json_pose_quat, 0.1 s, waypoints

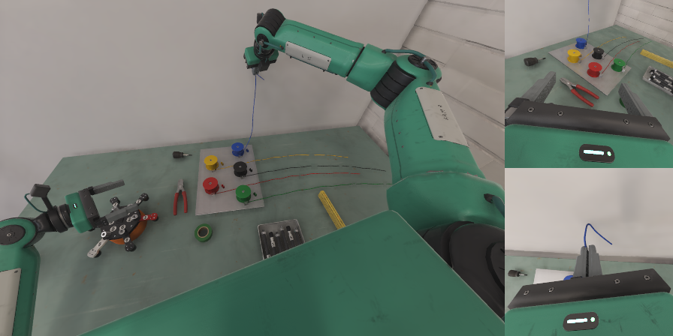R 822 -290 366, 66 -4 -75, 1 -100 7, 2. L 510 248 189, 39 -87 -30, -91 -41 1, 110. Base. Head -20 50. Camera 127 -26 642, 60 -22 -77, -34 -94 0
{"right": {"position": [0.822, -0.290, 0.366], "rotation": [0.030, 0.936, 0.018, 0.350], "gripper": 0.002}, "left": {"position": [0.510, 0.248, 0.189], "rotation": [0.325, 0.679, -0.434, 0.494], "gripper": 0.110}, "base": [0.000, 0.000, 0.000], "head": [-0.345, 0.874]}

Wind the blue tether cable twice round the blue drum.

{"right": {"position": [0.833, -0.202, 0.341], "rotation": [0.103, 0.881, 0.313, 0.340], "gripper": 0.000}, "left": {"position": [0.511, 0.248, 0.189], "rotation": [0.320, 0.681, -0.433, 0.496]}, "base": [0.000, 0.000, -0.001], "head": [-0.343, 0.875]}
